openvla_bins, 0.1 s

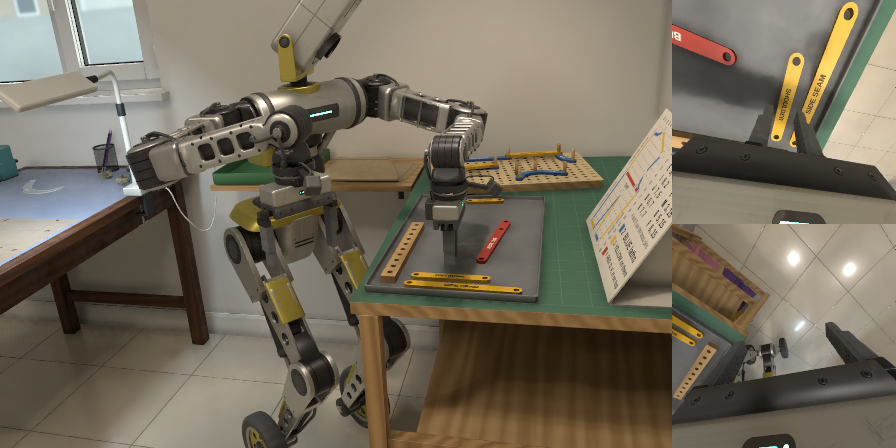R -56 43 1069, 9 94 34, -80 27 -53, 110. L 227 60 1254, 9 93 35, -30 36 -88, 30. Base. Camera 564, -9 -94 -34

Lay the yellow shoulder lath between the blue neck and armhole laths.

128 128 128 128 128 128 255 127 134 130 128 128 128 69 128 128 128
